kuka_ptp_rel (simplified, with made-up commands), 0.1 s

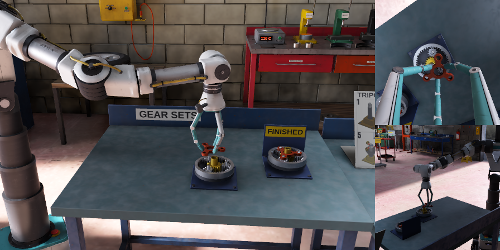R joints 52 52 -29 50 -125 95 76, 588 -568 109, 0 1 -100, 4 100 1, 38, tips 0 -23 198, 23 13 199, -23 13 199. Torso joints 455. Base. Camera -16 -1494 660, 45 81 -39, 87 -49 -1

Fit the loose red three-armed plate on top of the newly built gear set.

PTP_REL {A1 -0.04, A2 -0.09, A3 0.12, A4 -0.89, A5 0.05, A6 -0.65, A7 -0.38}
GRIP(23.2)
